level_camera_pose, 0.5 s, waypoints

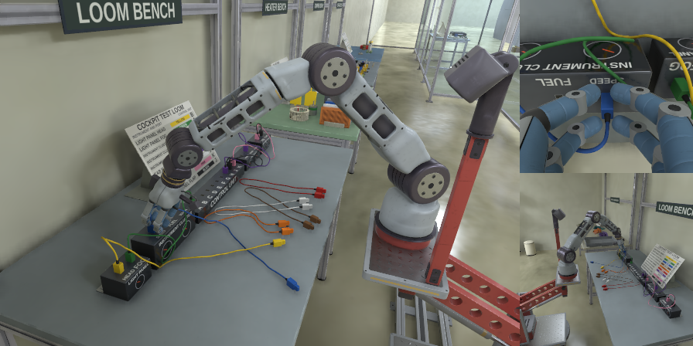R -254 559 818, -36 92 13, -33 0 -94, 9, tips 18 -13 146, 18 12 146, -18 13 147, -18 -12 146. Base. Camera 679, 2 44 90, 100 -4 0
R436640454464592513467500406009t500500500i500500500m500500500r500500500 B500500500

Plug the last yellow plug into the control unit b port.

R439636454465593513468501405012t500499500i500502500m500501501r500498500
